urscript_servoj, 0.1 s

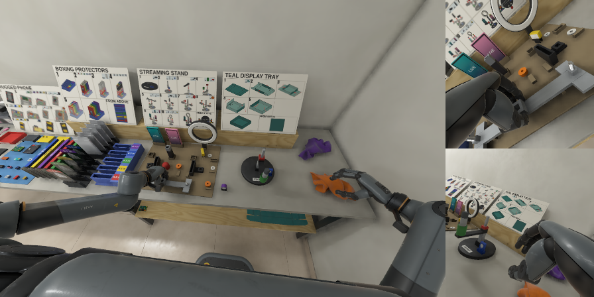R joints -11 14 41 113 84 -83 -43, 430 -404 182, 32 49 -81, 82 28 49, 36, tips 17 20 124, 26 73 125, 6 73 125, -15 73 121. L joints 9 83 -63 112 -3 -29 91, 445 340 35, 0 0 -100, -100 2 0, 20, tips 16 -28 123, 25 -65 125, 6 -65 124, -13 -40 65. Torso joints 759. Head 6 50. Camera 127 8 710, 64 7 -77, 10 -99 0
servoj([-0.1984, 0.2403, 0.7215, 1.9728, 1.4599, -1.4506, -0.7432]) # right
rq_move(160) # right
set_thumb([0.017, 0.020, 0.124]) # right
set_index([0.026, 0.073, 0.125]) # right
set_middle([0.006, 0.073, 0.125]) # right
set_ring([-0.015, 0.073, 0.121]) # right
servoj([0.1636, 1.4456, -1.1058, 1.9568, -0.0606, -0.5092, 1.5892]) # left
rq_move(201) # left
set_thumb([0.016, -0.028, 0.123]) # left
set_index([0.025, -0.065, 0.125]) # left
set_middle([0.006, -0.065, 0.124]) # left
set_ring([-0.013, -0.040, 0.065]) # left
set_torso([0.759])
set_head([0.1024, 0.8728])

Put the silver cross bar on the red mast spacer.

servoj([-0.1988, 0.2405, 0.7228, 1.9720, 1.4614, -1.4512, -0.7444]) # right
rq_move(159) # right
set_thumb([0.017, 0.021, 0.124]) # right
servoj([0.1674, 1.4777, -1.1006, 1.9921, -0.0414, -0.5169, 1.5867]) # left
rq_move(241) # left
set_thumb([0.021, -0.064, 0.107]) # left
set_index([0.023, -0.045, 0.118]) # left
set_middle([0.006, -0.049, 0.117]) # left
set_ring([-0.013, -0.040, 0.062]) # left
